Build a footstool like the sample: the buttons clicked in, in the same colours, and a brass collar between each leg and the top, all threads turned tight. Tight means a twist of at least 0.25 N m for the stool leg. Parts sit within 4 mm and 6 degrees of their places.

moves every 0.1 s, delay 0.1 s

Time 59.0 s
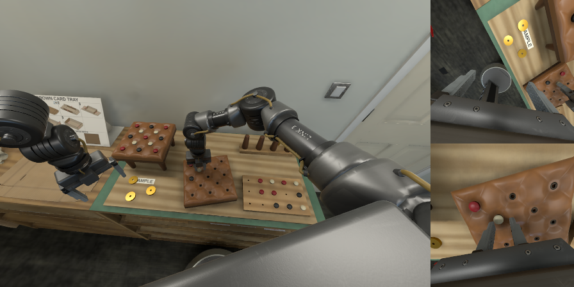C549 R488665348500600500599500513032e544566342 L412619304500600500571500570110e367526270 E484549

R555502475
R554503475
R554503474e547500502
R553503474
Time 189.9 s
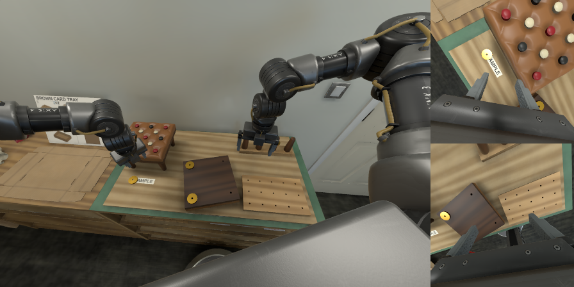C549 R542618340500600500597500478110e598526336 L412637341478593528574498567058e385541292 E484549

L457534490504505507500e474526483
L470544495502502503500
L483550499
L492547502
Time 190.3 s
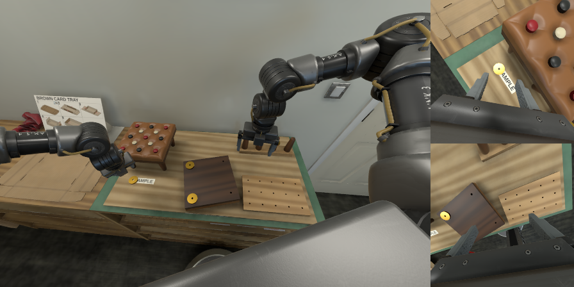C549 R542618340500600500597500478110e598527336 L399653338473591532577500564058e377553287 E484549

L497538502
L499527501
L500515501
L500507500
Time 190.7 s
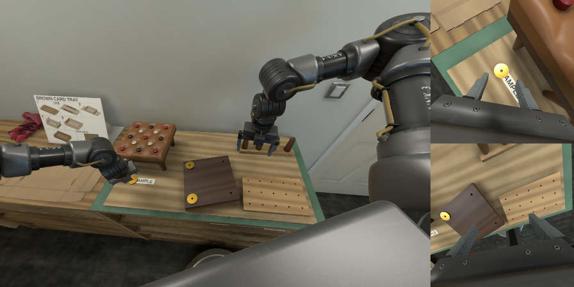C549 R542618340500600500597500478110e598527336 L397666338473591532577500564058e378562287 E484549

L501502500
hold
hold
hold
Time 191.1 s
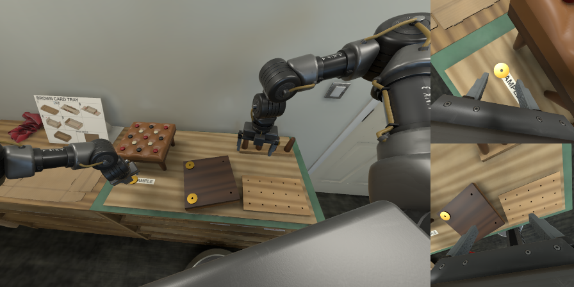C549 R542618340500600500597500478110e598527336 L398666338473591533577500564058e378563287 E484549

L496511504
L492523508
L489532510
L490530511e505526498
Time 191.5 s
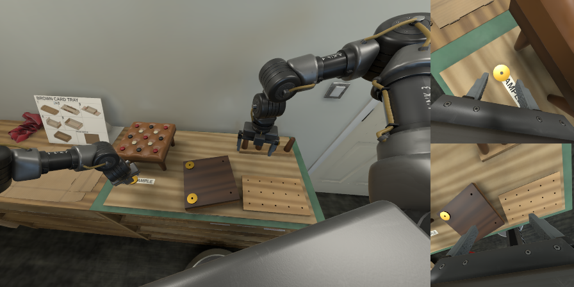C549 R542618340500600500597500478110e598527336 L395674341473591532577500564058e380568288 E484549

L492526508e504524497
L495519506
L498509503
hold
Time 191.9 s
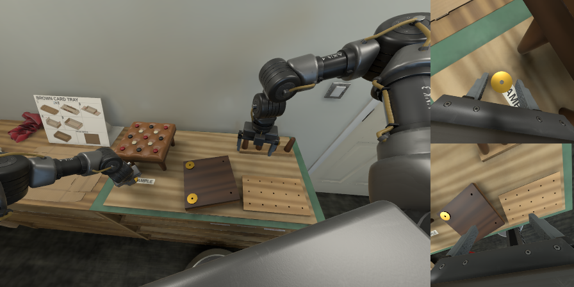C549 R542618340500600500597500478110e598526336 L393682344473591532577500564058e382575287 E484549

hold
L500500500500500500477
hold
hold
L500500500
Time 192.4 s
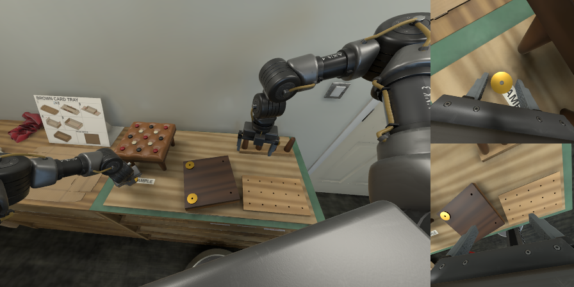C549 R542618340500600500597500478110e598527336 L393682344473591532577500564048e382575287 E484549

hold
hold
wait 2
L504484495
L510468491500501500500
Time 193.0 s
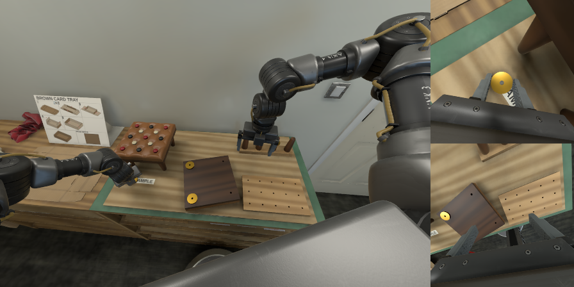C549 R542618340500600500597500478110e598527336 L393682344473591532577500564044e381574287 E484549

L523463488498507500500
L537470486496513499500
L551481486494520499500
L559489488493524499500e518490516
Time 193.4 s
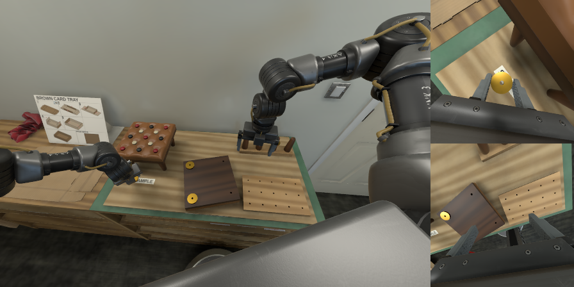C549 R542618340500600500597500478110e598527336 L403669339478592533584501554044e380566288 E484549

L564495488493527499500e524493519
L562496488494527498500e525493518
L563496487495528498500e525495517
L563496487496528498500e526499516
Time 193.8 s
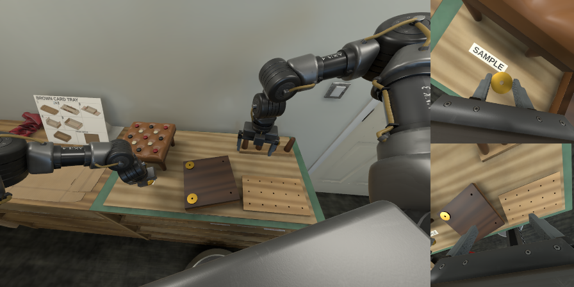C549 R542618340500600500597500478110e598527336 L428667334491595530598503520044e390564295 E484549

L563495488497528498500e526501515
L563495488497528497500e529499515
L562495488498527497500
L562495488500527497500
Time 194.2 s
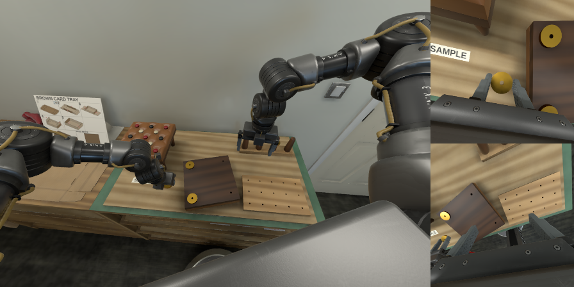C549 R542618340500600500597500478110e598526336 L453665329505596527598501481044e401563302 E484549

L562495488501527497500
L563495487501528497500
L563495487502528496500
L563495487503527496500
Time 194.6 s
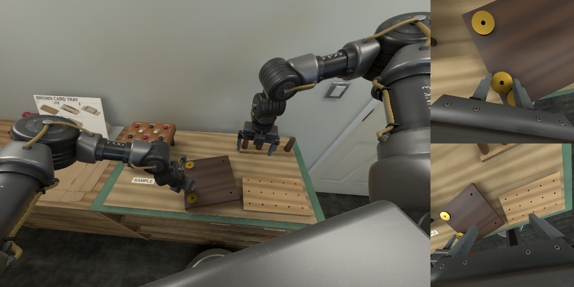C549 R542618340500600500597500478110e598526336 L478663324518596523584498446044e414564306 E484549

L562495488504527496500e535501508
L561494488505527496500e537499507
L557494489506525495500
L550497489505521495500
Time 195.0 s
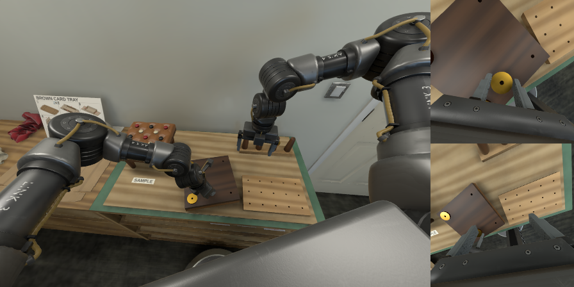C549 R542618340500600500597500478110e598526336 L503661319531593520558498419044e429565309 E484549

L536504492504515497500
L519511496503509498500
L507511499
hold
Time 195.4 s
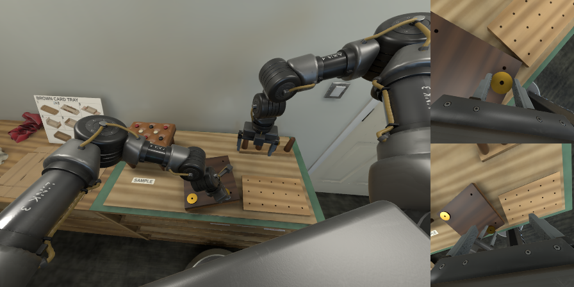C549 R541618340500600500597500478110e598527336 L515664317538591518541500409044e435570309 E484549

L500501500
hold
L500500499
hold
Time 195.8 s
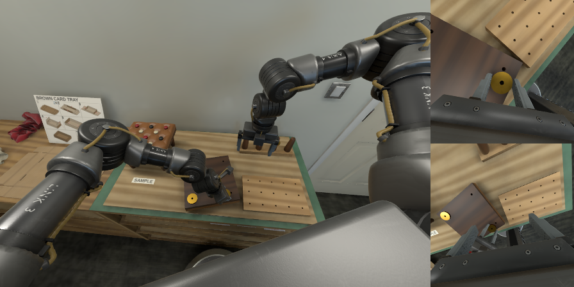C549 R542618340500600500597500478110e598527336 L516665317539590518542500409044e435570308 E484549

hold
hold
L507501503
L514502506
L518502507
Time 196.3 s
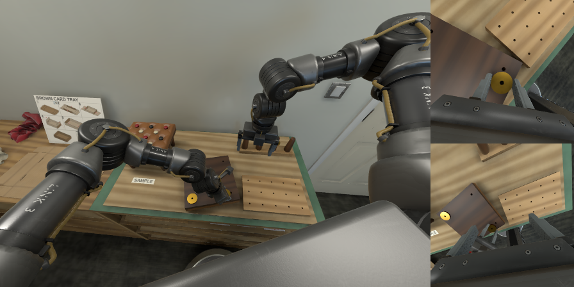C549 R542618340500600500597500478110e598526336 L518665318539590518542500409044e438571308 E484549

L515502507
L510504505
L505506502500500500514e504508498
Le500509498
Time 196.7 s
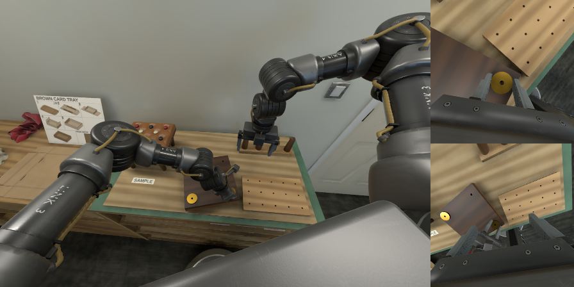C549 R541618340500600500597500478110e598526336 L523667320538591518542500409044e442572308 E484549

hold
L499500501
hold
hold
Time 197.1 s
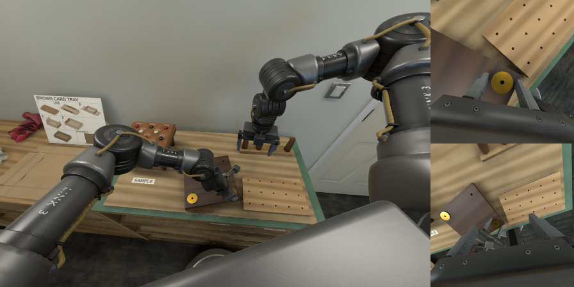C549 R542618340500600500597500478110e598527336 L523667320539591518542500409058e441574308 E484549

hold
hold
R507503507 L495485498
R515507515 L487471496499499500500
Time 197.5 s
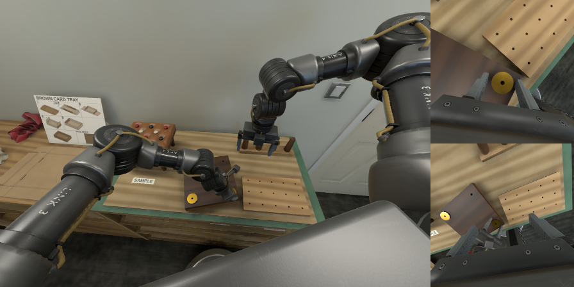C549 R542618341500600500598500478110e599527336 L522666320539591518542500409058e441573308 E484549

R522510522500501500500 L472468494495491501500
R524512525500502500460 L458475493490481501500
R525512527500502500460 L449479493488476501500e460480499
R525513528500501500460 L446480492488475501500
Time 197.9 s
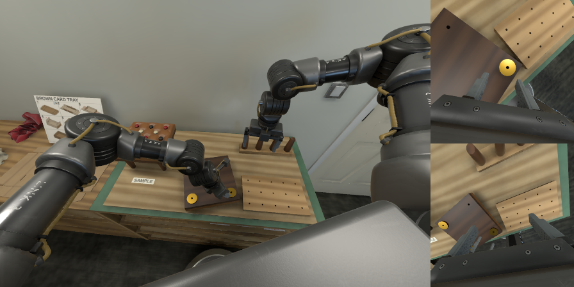C549 R552623351500600500597500476100e605531334 L507654317534593516560491420058e427564309 E484549

R526512528500501500460 L446480492489475502500
R528513529500502500464 L446480492489474502500
R528513529e508506497 L446480492489474503500
R528513528501501499500 L446480492489473503500
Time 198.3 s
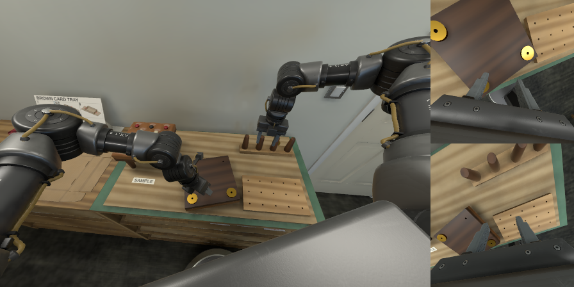C549 R563628362499600499597500474050e610535332 L486646314527595513583483447058e411556306 E484549

R526512529501501499500 L446481492490474503500
R526512528501502500500 L445481492491474503500
R526512528 L446480492491474503500e463476481
R527513528501501500500 L447480492492473504500e465475480
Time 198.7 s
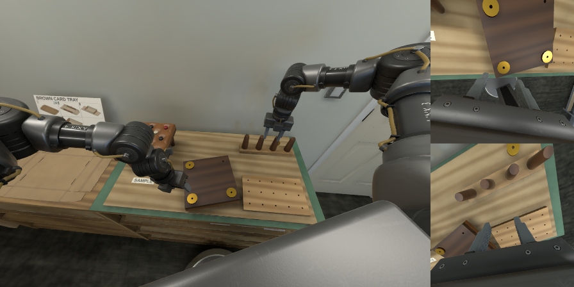C549 R574633374499600500596500472050e611538332 L465638311520598509597482483058e395548299 E484549

R528513529 L446480492492473504500e466476477
R528513529500502499500e493514506 L446480492493473504500
R525512527 L446481492493473504500
R524512525 L445479492494473505500
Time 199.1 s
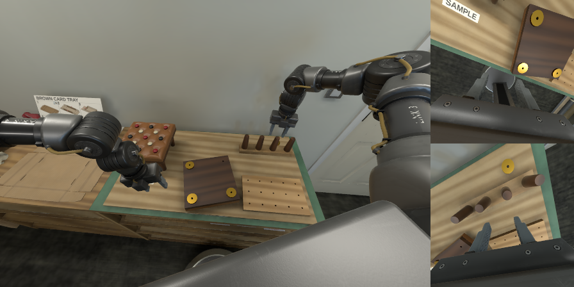C549 R584639385500600499596500470050e608544335 L443630308512599506597487521058e381539289 E484549

R519513521501501500500 L446480492495474505500
R515515515 L448480492495474505500
R508515508 L451482492496475505500e480480472
R503514503 L457483494497478505500e486474475
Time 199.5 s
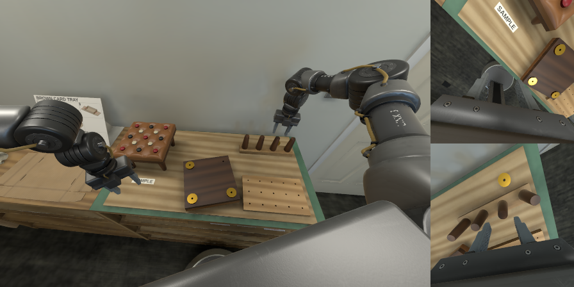C549 R591644392500600500595500470050e604549337 L423622305504600502583495555058e370532277 E484549

R501510501 L466486495498483504500e490479480
R501506500 L475490496498487503500e491488485
R500502500 L486495498e496495493
L494498500499497501500
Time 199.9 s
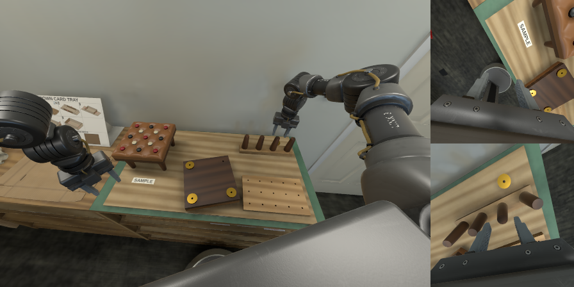C549 R591647392500600500595500470050e603551338 L412618304500600500572500570058e366526270 E484549

hold
L501500500500500500500
hold
R500506500
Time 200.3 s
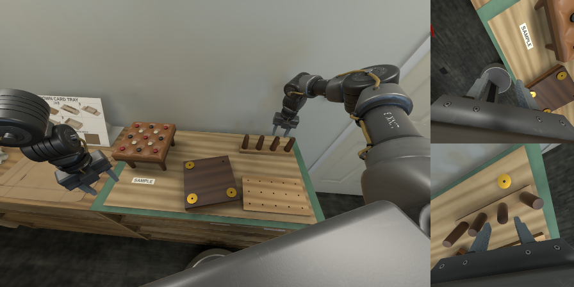C549 R591647392500600500595500470050e603551337 L412618304500600500571500570058e366526270 E484549

R501516500
R501525500
R500529500
R500526500
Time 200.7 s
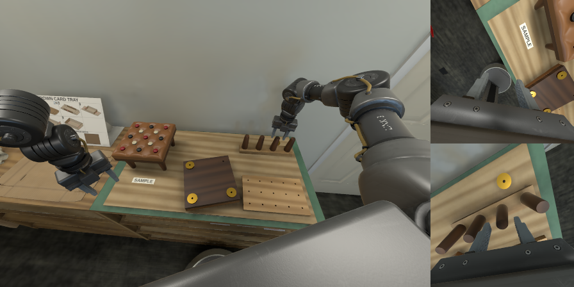C549 R591656392500600500595500470050e601556338 L412618304500600500571500570058e367526270 E484549

R500520500
R500513499
hold
hold
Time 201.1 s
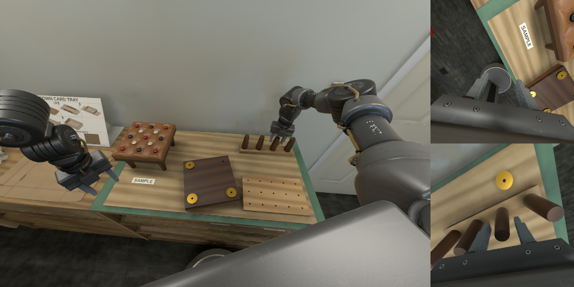C549 R591662392500600500595500470050e599561339 L412618304500600500571500570058e367526270 E484549

hold
R500500500500500500460
R500500500500500500460
R500500500500500500460
R500500500500500500468
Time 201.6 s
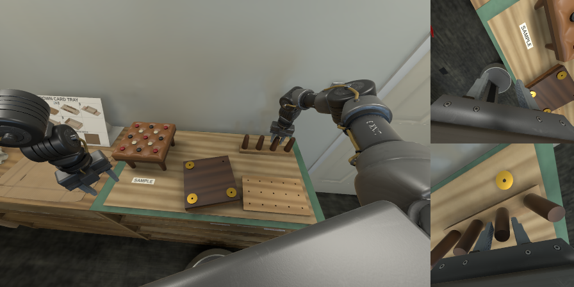C549 R591662392500600500595500470030e600561339 L412618304500600500571500570058e367526270 E484549

hold
hold
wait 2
R500483500
R500466500
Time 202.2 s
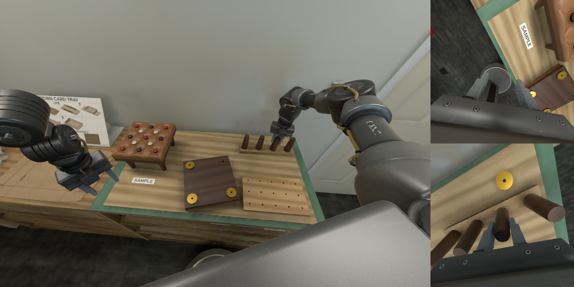C549 R591662392500600500595500470030e600560338 L412618304500600500571500570058e367526270 E484549

R500450500
R500445499
R496441499
R492443498500499500500
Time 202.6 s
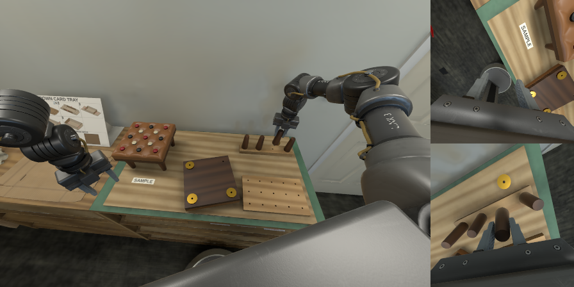C549 R591642392500600500595500470030e605546337 L412618304500600500571500570058e366526271 E484549

R481452495499491500500
R471463492499481500500e493472499
R459477489499469500500e488476501
R453490487500461500500
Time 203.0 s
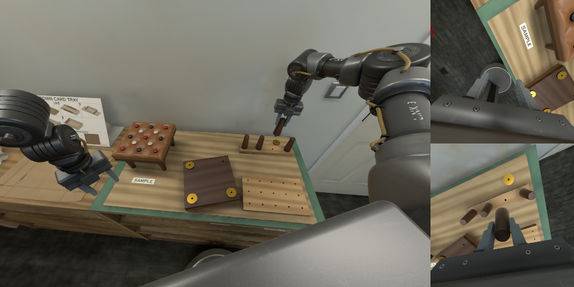C549 R582624390500600500599500486030e603535336 L412618304500600500571500570058e366526270 E484549

R448501486500458500500
R445506486500458500500
R445509486500459500500
R444509485500459501500
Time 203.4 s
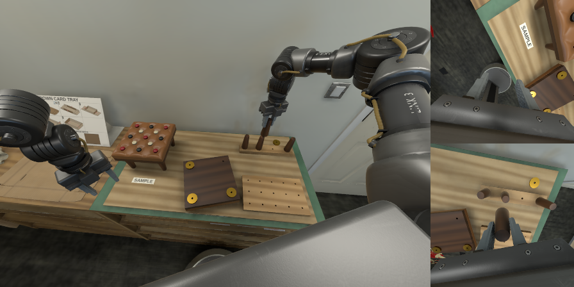C549 R562625384501600500590499543030e594532339 L412618304500600500571500570058e367526270 E484549

R445509485500459501500
R444508485500459500500e466503509
R445508485500459500500e462506509
R444509484499459500500e459503507
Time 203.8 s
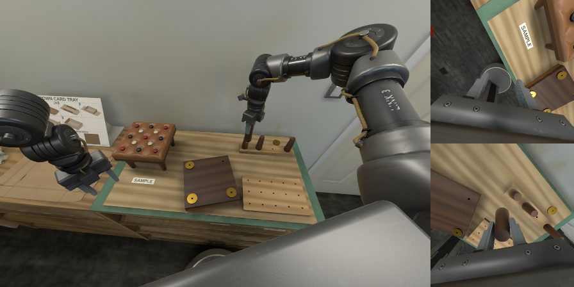C549 R539628379500600500553500585030e580533343 L412618304500600500571500570058e367526270 E484549

R445509485500459500500
R444509485500459501500
R445508485500459501500
R444508485500459500500
